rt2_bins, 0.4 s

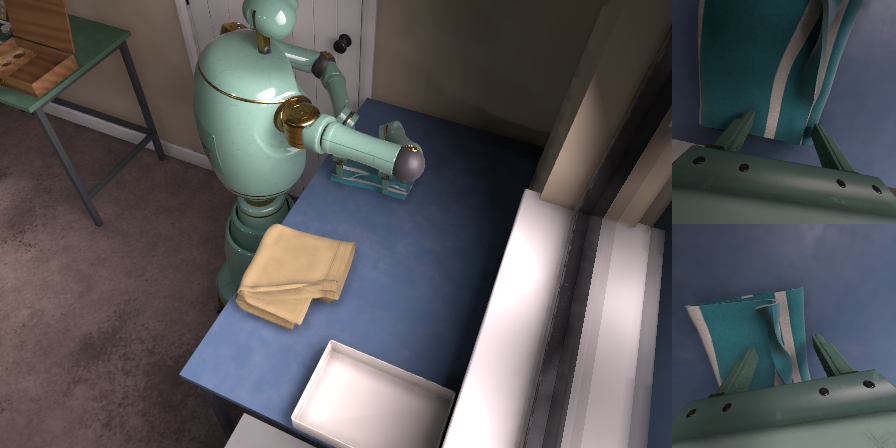R 367 -277 35, 1 -2 -100, -77 -64 0, 76. L 274 -138 32, 0 0 -100, -77 -64 0, 80. Base. Camera -404 -1280 1338, 31 55 -77, 87 -49 0

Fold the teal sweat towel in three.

0 120 142 128 131 132 129 97 120 137 126 128 128 128 70 128 128 128
